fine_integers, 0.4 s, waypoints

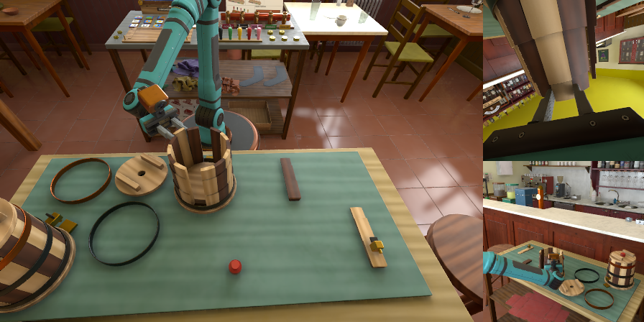R 584 160 191, 42 91 6, -91 42 0, 36. Base. Camera 1002 485 661, -62 -18 -76, -32 95 3
58418,16048,19110,-8498,13345,9043,3588,0,0,0

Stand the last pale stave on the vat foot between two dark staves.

58374,16005,19085,-8557,13297,8980,4588,1,10,-1
